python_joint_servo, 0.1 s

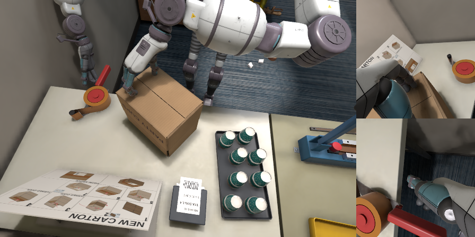R joints 92 77 -123 97 -45 20 -102, 571 -421 22, 35 89 -30, 15 -37 -92, 0, tips 83 118 99, 33 98 129, 6 103 136. L joints 83 22 -76 106 42 -79 56, 661 -136 239, 0 0 -100, -91 41 0, 85, tips 21 -5 154, 29 -111 155, 6 -111 154. Torso joints 535. Base. Camera 1032 104 784, -44 -12 -89, -33 95 3
right.servo_j([1.604, 1.350, -2.141, 1.700, -0.788, 0.351, -1.775])
right.gripper.move(0.000)
right.move_thumb(0.083, 0.118, 0.099)
right.move_index(0.033, 0.098, 0.129)
right.move_middle(0.006, 0.103, 0.136)
left.servo_j([1.455, 0.381, -1.333, 1.856, 0.737, -1.381, 0.982])
left.gripper.move(0.085)
left.move_thumb(0.021, -0.005, 0.154)
left.move_index(0.029, -0.111, 0.155)
left.move_middle(0.006, -0.111, 0.154)
torso.move(0.535)
base.move(0.000, 0.000, 0.000)

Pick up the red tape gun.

right.servo_j([1.623, 1.302, -2.200, 1.741, -0.871, 0.261, -1.661])
right.move_thumb(0.083, 0.118, 0.098)
right.move_index(0.032, 0.083, 0.120)
right.move_middle(0.006, 0.086, 0.126)
left.servo_j([1.450, 0.382, -1.338, 1.853, 0.731, -1.376, 0.981])
left.gripper.move(0.088)
left.move_thumb(0.022, -0.005, 0.154)
left.move_index(0.029, -0.112, 0.155)
left.move_middle(0.006, -0.112, 0.155)
